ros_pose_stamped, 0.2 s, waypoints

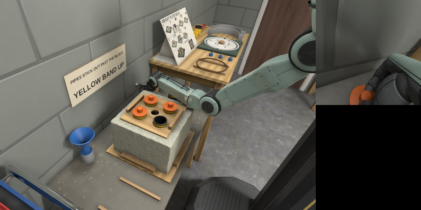R 764 -191 25, 12 18 -98, 64 -76 -7, 8, tips 20 36 149, 21 75 150, 8 52 87, -13 49 78. Base. Camera 242 674 800, 33 -71 -62, -89 -46 6
pose: {position: {x: 0.7636, y: -0.1908, z: 0.0251}, orientation: {x: -0.935, y: -0.338, z: -0.087, w: 0.067}}
gripper: {position: 0.0082}
thumb: {thumb_x: 0.0199, thumb_y: 0.0363, thumb_z: 0.1486}
index: {index_x: 0.0209, index_y: 0.0748, index_z: 0.1499}
middle: {middle_x: 0.0078, middle_y: 0.0524, middle_z: 0.0874}
ring: {ring_x: -0.0132, ring_y: 0.0486, ring_z: 0.0778}
base: {forward: 0.0000, left: 0.0000, turn_left: 0.000}

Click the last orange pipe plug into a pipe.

pose: {position: {x: 0.7643, y: -0.1918, z: 0.0290}, orientation: {x: -0.935, y: -0.338, z: -0.087, w: 0.067}}
gripper: {position: 0.0000}
thumb: {thumb_x: 0.0234, thumb_y: 0.0694, thumb_z: 0.1349}
index: {index_x: 0.0269, index_y: 0.0430, index_z: 0.1354}
middle: {middle_x: 0.0078, middle_y: 0.0523, middle_z: 0.0834}
ring: {ring_x: -0.0132, ring_y: 0.0485, ring_z: 0.0748}
base: {forward: -0.0001, left: 0.0000, turn_left: 0.000}
